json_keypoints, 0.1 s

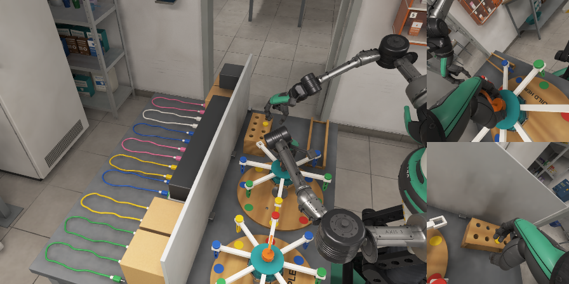R 531 -290 153, 1 2 -100, 94 -33 0, 31, tips 15 24 124, 24 70 125, 6 70 125, -10 40 65, -22 39 58. L 454 -55 156, 2 1 -100, 27 96 1, 23, tips 15 -25 124, 20 -62 125, 4 -63 125, -12 -57 122, -28 -60 109. Base. Camera 451 790 1023, 22 -70 -68, -96 -29 -1
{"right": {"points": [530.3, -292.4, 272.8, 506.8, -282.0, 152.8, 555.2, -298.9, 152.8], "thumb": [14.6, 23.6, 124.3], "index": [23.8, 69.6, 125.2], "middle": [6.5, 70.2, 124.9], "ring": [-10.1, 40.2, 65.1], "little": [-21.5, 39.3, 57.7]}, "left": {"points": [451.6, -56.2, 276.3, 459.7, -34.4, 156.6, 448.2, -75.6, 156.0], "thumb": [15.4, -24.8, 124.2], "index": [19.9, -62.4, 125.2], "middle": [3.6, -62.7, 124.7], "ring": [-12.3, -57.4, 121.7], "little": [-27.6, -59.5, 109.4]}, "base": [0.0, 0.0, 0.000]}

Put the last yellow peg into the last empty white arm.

{"right": {"points": [559.9, -327.2, 247.6, 535.2, -319.3, 127.7, 584.4, -333.6, 127.6], "thumb": [14.5, 23.4, 124.3], "index": [23.6, 69.1, 125.2], "middle": [6.4, 69.5, 124.8], "ring": [-10.1, 40.3, 65.6], "little": [-21.6, 39.4, 59.4]}, "left": {"points": [453.3, -55.2, 262.3, 458.1, -39.8, 142.5, 450.6, -66.7, 142.0], "thumb": [19.7, -63.1, 108.2], "index": [20.0, -41.1, 117.2], "middle": [4.4, -52.1, 120.8], "ring": [-12.3, -57.3, 121.8], "little": [-27.5, -59.5, 109.4]}, "base": [0.0, -0.1, 0.000]}
